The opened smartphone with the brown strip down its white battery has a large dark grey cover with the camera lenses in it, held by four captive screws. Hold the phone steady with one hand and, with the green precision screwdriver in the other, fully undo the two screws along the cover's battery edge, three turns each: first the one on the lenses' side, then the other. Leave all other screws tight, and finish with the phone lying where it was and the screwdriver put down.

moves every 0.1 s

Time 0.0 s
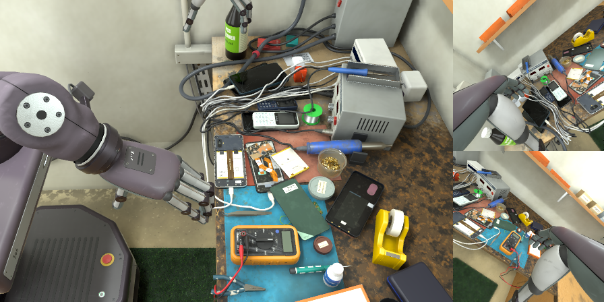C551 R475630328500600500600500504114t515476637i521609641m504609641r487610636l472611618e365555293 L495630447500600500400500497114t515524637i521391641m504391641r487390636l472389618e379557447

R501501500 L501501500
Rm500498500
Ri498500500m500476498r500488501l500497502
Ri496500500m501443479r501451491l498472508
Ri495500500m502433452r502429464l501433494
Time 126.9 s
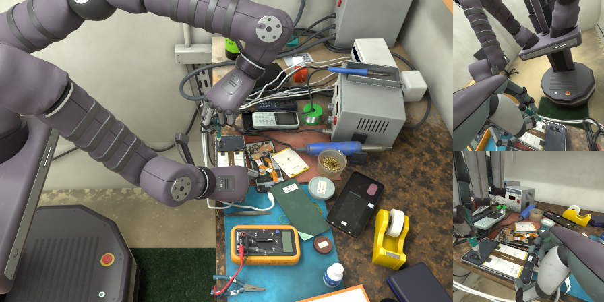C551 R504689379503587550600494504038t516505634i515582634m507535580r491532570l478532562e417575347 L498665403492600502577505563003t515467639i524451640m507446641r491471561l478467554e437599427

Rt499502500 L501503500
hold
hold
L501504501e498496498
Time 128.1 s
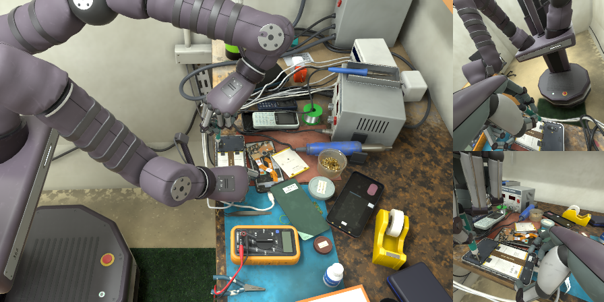C551 R504688379503586550600494504039t515504634i515581634m507535580r491532570l478532562e417575347 L497667403491600503579505561003t515467639i524451640m507446641r491471561l478467554e438601425

hold
L502500499
L502498499
hold
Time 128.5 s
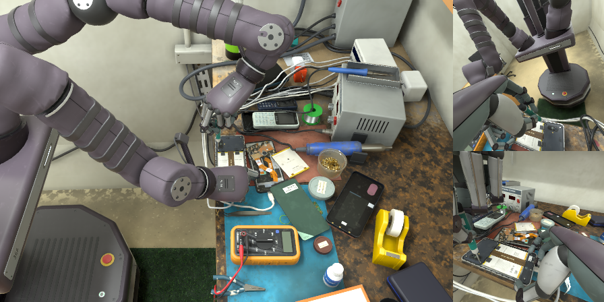C551 R504689379503587550600494504039t516504634i515582634m507535580r491532570l478532562e417575347 L497667403491600503579505561003t515467639i524451640m507446641r491471561l478467554e438601425

hold
Rt499503500 L502501499
Ri500497500 L502503499
Ri499497500 L501504499
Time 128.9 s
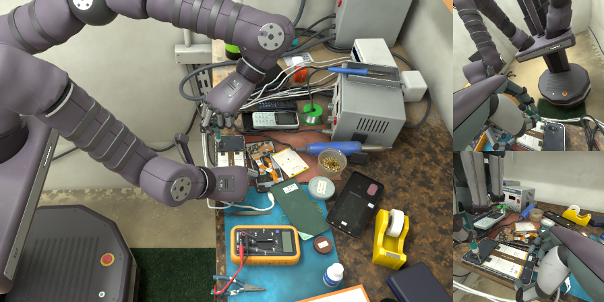C551 R504689379503587550600494504039t516505634i515582635m507535580r491532570l478532562e417575347 L497667403491600503579505561003t515467639i524451640m507446641r491471561l478467554e438601425

Ri499496500 L501504499
L501503500
L502503500
Rt498502499
Ri500496499
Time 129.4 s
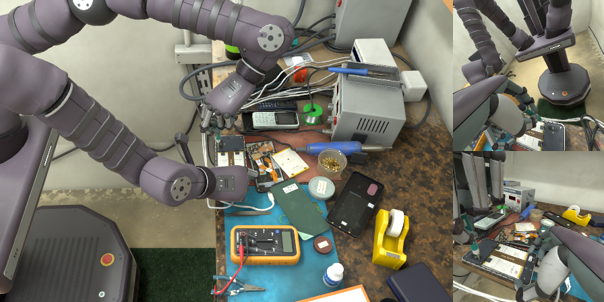C551 R504688379503586550600494504038t516505634i514581635m507535580r491532570l478532562e417575347 L497667403491600503579505561003t515467639i524451640m507446641r491471561l478467554e438601425

Rt498503499
Rt499502500
Ri501497500 L501501500
L501499500
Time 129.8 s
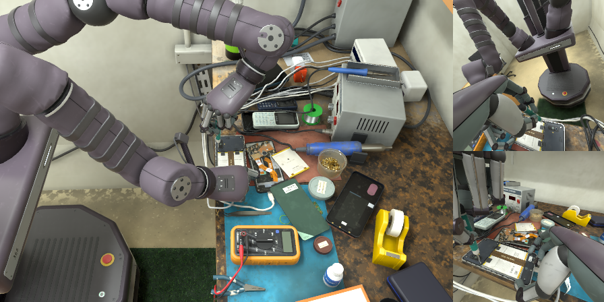C551 R504688379504586550600493504037t516506634i515581634m507535580r491532570l478532562e417575347 L497667403491600503579505561003t515467639i524451640m507446641r491471561l478467554e438601425

L502498500
hold
hold
L501502500
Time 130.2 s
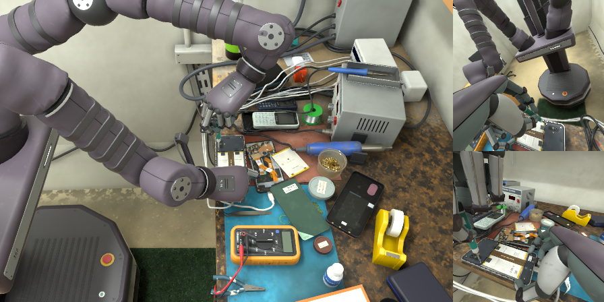C551 R504688379503587550600494504038t516506634i515581635m507535580r491532570l478532562e417575347 L497667403491600503579505561003t515467639i524451640m507446641r491471561l478467554e438601425

L501503500
Ri500497499 L501504500
L502504500
hold
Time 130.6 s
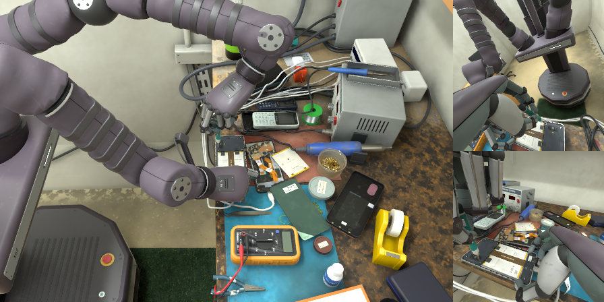C551 R504688379503586550600494504037t516506634i515581634m507535580r491532570l478532562e417575347 L497667403491600503579505561003t515467639i524451640m507446641r491471561l478467554e438601425

hold
Ri499497500
hold
hold
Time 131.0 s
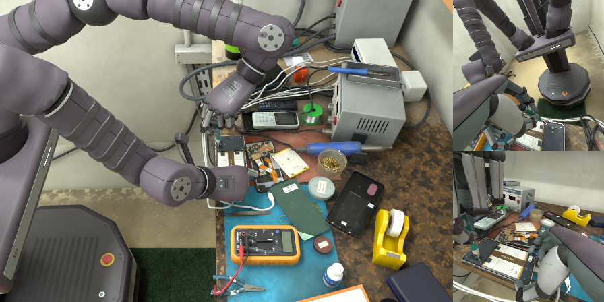C551 R504688379504586550600494504038t516505634i515581634m507535580r491532570l478532562e417575347 L497667403491600503579505561003t515467639i524451640m507446641r491471561l478467554e438601425

L501503500500494500500
L501503500500487500500
L501503501500478500500
L501502501500472500500
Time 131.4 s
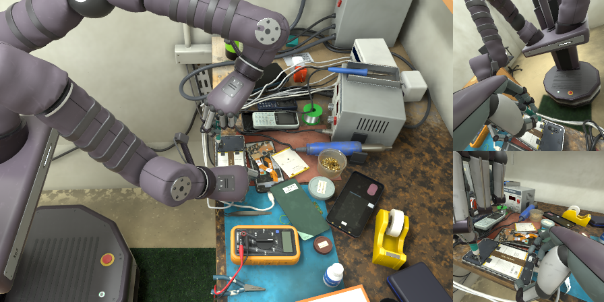C551 R504688379504586550600493504037t516505634i515581634m507535580r491532570l478532562e417575347 L497667403491600501567505574003t515467639i524451640m507446641r491471561l478467554e436598428

L501502502500466500500
Rt499501501 L500502501500462500500
Ri500498500 L499503501500457499500
L499503501500454499500
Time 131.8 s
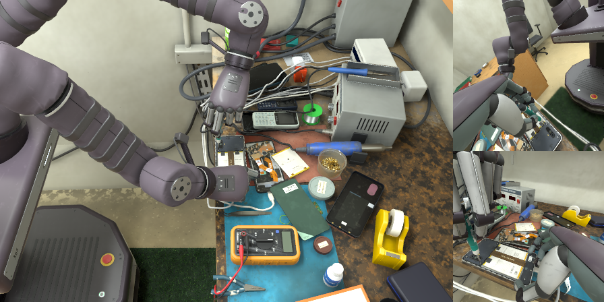C551 R504688379504586550600493504038t516505634i515581634m507535580r491532570l478532562e417575347 L497667403492600498524504597003t515467639i524451640m507446641r491471561l478467554e429588436

L499502502500452499500
Rt498501500 L500502501500452500500
L499502500500452499500
L499502500500452499500
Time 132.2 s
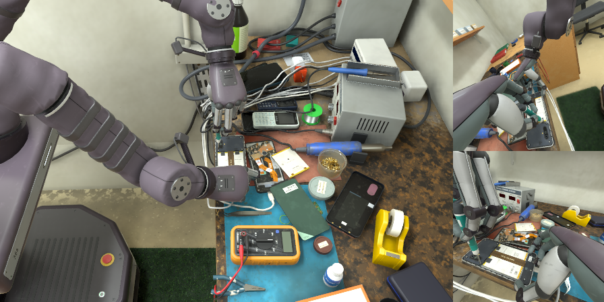C551 R504688379504586550600493504038t515505634i515581634m507535580r491532570l478532562e417575347 L496667403495600494464504593003t515467639i524451640m507446641r491471561l478467554e416575440

L499502500500455499500
L500503500500460499500
L500503499500467499500
L500503499501472499500
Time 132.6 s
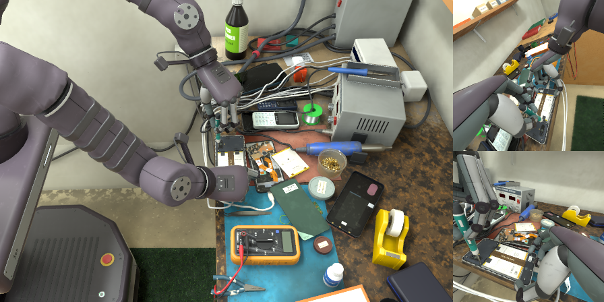C551 R504688379504586550600493504038t515505634i515581634m507535580r491532570l478532562e417575347 L496668403499600492425505566003t515467639i524451640m507446641r491471561l478467554e406566436

Rt498502500 L501502499501476500500
Ri500499501 L501502498501479500500
L501503498501482500500
L500503498501483499500
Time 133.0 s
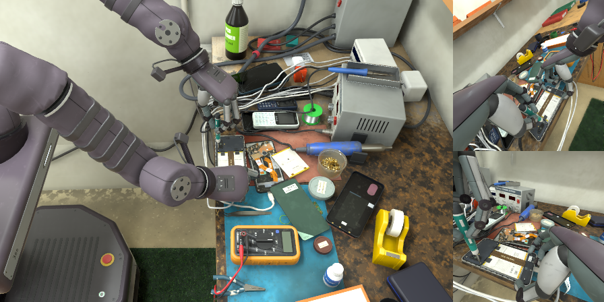C551 R504688379504586550600493504038t515505634i515581635m507535580r491532570l478532562e417575347 L496667403502600492410505543003t515467639i524451640m507446641r491471561l478467554e401562429

Ri500499500 L501503499501484500500
L501503499501485500500
Rt498502499 L502503499501486500500
L501504498501486500500
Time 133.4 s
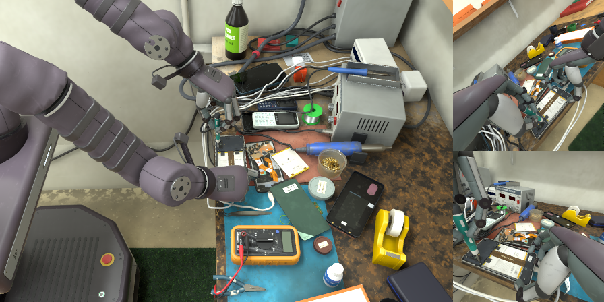C551 R504688379504586550600493504037t515506634i515581635m507535580r491532570l478532562e417575347 L496667403504600493403506525003t515467639i524451640m507446641r491471561l478467554e399560418

L501503498501486500500
Rt499501500 L501503498501486500500
Ri500499499 L501504498501486500500
L501504498501486501500
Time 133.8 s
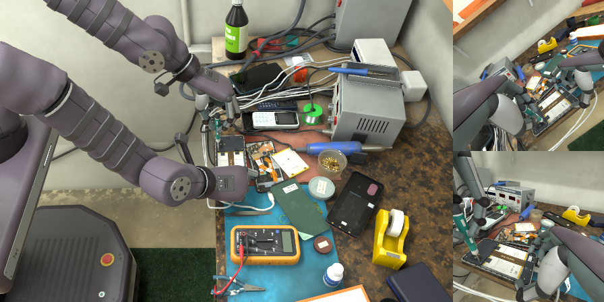C551 R504688379504586550600493504037t516506633i515581634m507535580r491532570l478532562e417575347 L496668403506600493400506506003t515467639i524451640m507446641r491471561l478467554e397560406

L501503498501486501500
L502503498501485501500
L501503498501485500500
L501503498501484500500
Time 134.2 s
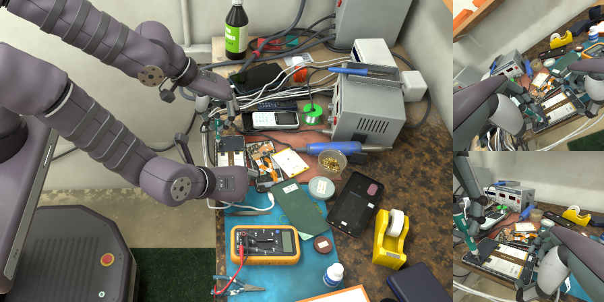C551 R504688379504586550600494504037t516506633i515581634m507535580r491532570l478532562e417575347 L496668403507600495401506487003t515467639i524451640m507446641r491471561l478467554e395563390

L501503498501484501500
Ri499499501 L502503497501485501500
L502503497501489501500
hold
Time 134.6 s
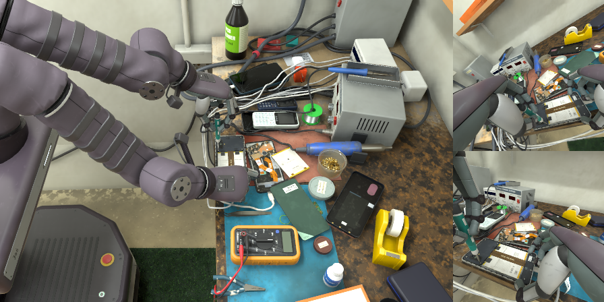C551 R504688379504586550600493504037t516506633i515581635m507535580r491532570l478532562e417575347 L496667403508600496405506469003t515467639i524451640m507446641r491471561l478467554e393570376

Rt499501500
hold
Rt499500501
L501501500500500500500
L501500500
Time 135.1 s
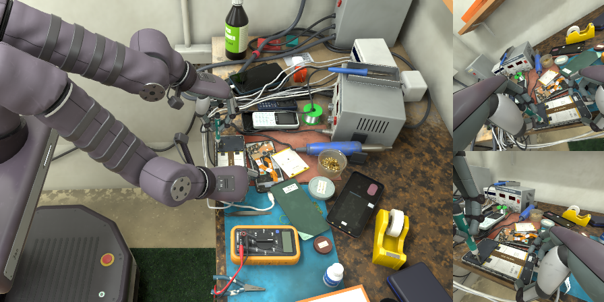C551 R504688379504586550600493504038t516505634i515581635m507535580r491532570l478532562e417575347 L496667403508600496405506468003t515467639i524451640m507446641r491471561l478467554e393571374

Rt498501500 L501497498501501501500
Rt498501500 L504493498501511502500
L508489499500523502500
L510490502499532501500
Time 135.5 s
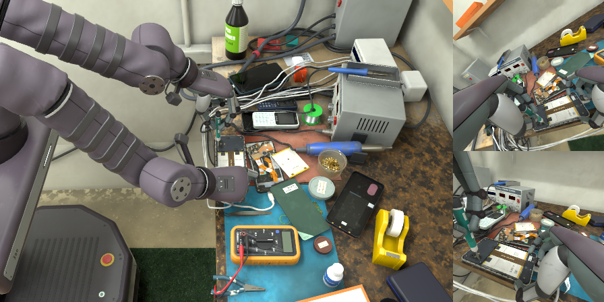C551 R504689379503586550600494504039t516505634i515582635m507535580r491532570l478532562e418575347 L497665402506600496402505480003t515467639i524451640m507446641r491471561l478467554e393566382

Ri500498499 L510494502499535500500
L511497501499535500500
L511498501499535499500
Rt498502500 L511498502499535499500e517505572
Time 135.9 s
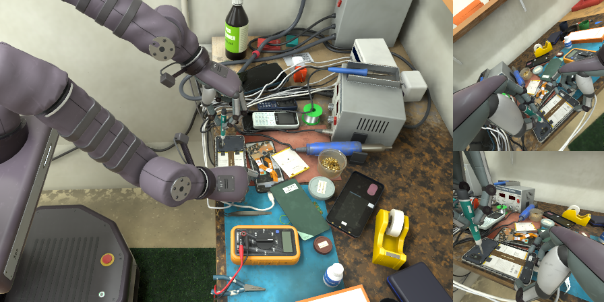C551 R504689379503586550600494504039t516505634i515582634m507535580r491532570l478532562e417575347 L500664403502600493403504523003t515467639i524451640m507446641r491471561l478467554e399560413

L511498502499537499500e519512560
L513499501499542500500
L515500500499547500500
L517500501498552501500
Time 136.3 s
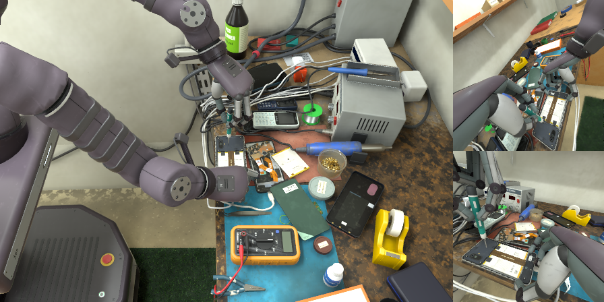C551 R504689379503587550600494504039t516505634i515582634m507535580r491532570l478532562e417575347 L503663404499600493426504567003t515467639i524451640m507446641r491471561l478467554e408567431

Ri500497500 L518501500498557501500
L518503500498560501500
L517505499498558501500
L515507499499555501500e552570490
